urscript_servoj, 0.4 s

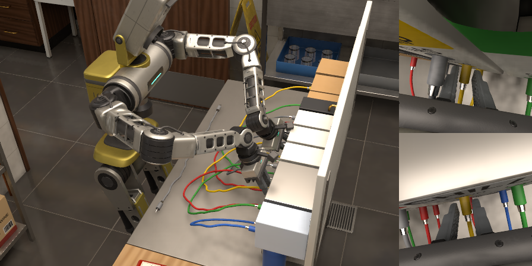R joints 103 35 -116 97 -106 57 -111, 552 -150 168, 43 3 -90, 1 -100 -3, 23. L joints 95 11 -122 83 62 -83 72, 551 138 118, 45 49 -75, 0 -83 -55, 23. Torso joints 448. Base. Camera 811 -1283 1297, -31 72 -62, 93 36 -4
servoj([1.7969, 0.6067, -2.0290, 1.6883, -1.8462, 0.9958, -1.9403]) # right
rq_move(202) # right
servoj([1.6527, 0.1874, -2.1289, 1.4432, 1.0902, -1.4482, 1.2636]) # left
rq_move(202) # left
set_torso([0.448])
set_base([0.000, 0.000, 0.0000])

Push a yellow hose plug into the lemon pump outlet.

servoj([1.8509, 0.6307, -2.0353, 1.7458, -1.8229, 1.0188, -1.9263]) # right
servoj([1.6940, 0.1740, -2.1126, 1.4935, 1.1239, -1.4919, 1.2893]) # left
set_torso([0.450])
set_base([-0.001, 0.000, -0.0001])
